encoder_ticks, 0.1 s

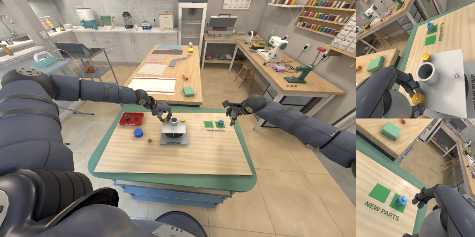R joints 81 25 -90 79 -124 58 -132, 667 -67 163, 0 0 -100, 97 26 0, 59, tips 14 9 124, 24 84 126, 6 83 125, -10 40 66, -21 39 59. L joints 108 60 -133 102 88 -25 9, 551 287 133, 0 0 -100, -84 54 0, 15, tips 15 -32 124, 24 -62 125, 6 -62 125, -10 -43 56, -22 -42 51. Torso joints 793. Base. Head 22 46. Camera 125 30 646, 65 26 -72, 38 -93 0
2971,2337,1029,2952,639,2706,546,59,14,9,124,24,84,126,6,83,125,-10,40,66,-21,39,59,3278,2735,531,3207,3044,1766,2148,15,15,-32,124,24,-62,125,6,-62,125,-10,-43,56,-22,-42,51,793,0,0,2048,2299,2569

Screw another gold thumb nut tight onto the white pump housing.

2970,2337,1029,2950,639,2704,545,59,15,9,124,24,84,126,6,84,125,-10,40,66,-21,39,59,3193,2753,647,3153,3249,1705,1812,0,15,-50,117,22,-53,122,5,-53,121,-10,-43,56,-21,-41,51,794,0,0,2048,2299,2569
